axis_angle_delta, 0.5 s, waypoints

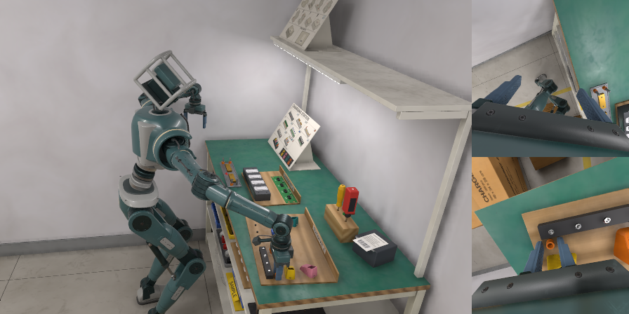R 304 -731 23, 1 0 -100, 24 97 0, 28. L 299 398 183, 1 0 -100, 72 -70 1, 110. Base. Camera -267 -1709 997, 33 84 -42, 94 -35 5

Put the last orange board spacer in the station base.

right position: 0.0 0.0 0.6; gripper: 1.1
left position: 0.0 0.0 0.0
base: 0.0 0.0 0.0
